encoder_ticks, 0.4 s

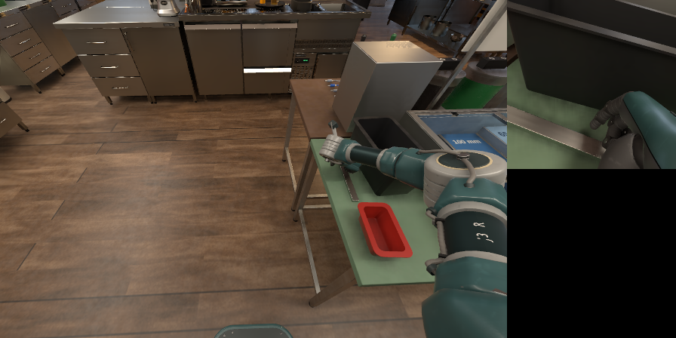R joints 79 40 -113 64 -133 69 -33, 679 -386 36, 40 -4 -92, -5 -100 2, 39, tips 15 10 124, 15 84 126, 6 43 74, -10 40 66, -22 39 60. Torso joints 704. Base. Head -2 49. Camera 133 -7 643, 66 -2 -75, -3 -100 0
2951,2499,767,2775,539,2832,1676,39,15,10,124,15,84,126,6,43,74,-10,40,66,-22,39,60,704,0,0,2048,2029,2602

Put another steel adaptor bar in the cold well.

2941,2492,767,2760,537,2821,1679,39,15,10,124,15,85,126,6,43,74,-10,40,66,-21,39,60,704,0,0,2048,2029,2602
